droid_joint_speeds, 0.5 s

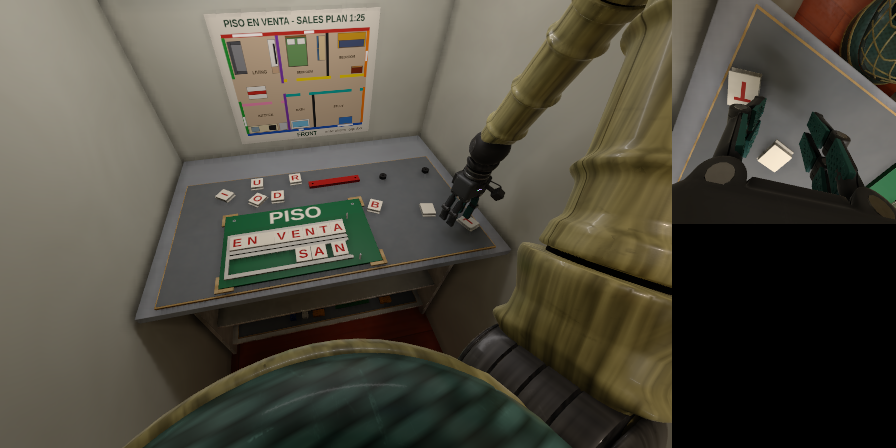R joints 153 28 -36 121 -11 -22 -37, 471 -604 74, 0 1 -100, -5 100 1, 57. Torso joints 631. Head -25 48. Camera 121 -33 648, 61 -28 -74, -42 -91 0

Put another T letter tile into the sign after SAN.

[-0.03, 0.20, -0.08, -0.18, -0.12, -0.03, -0.18, 0.49, 0.000, 0.00, 0.00]
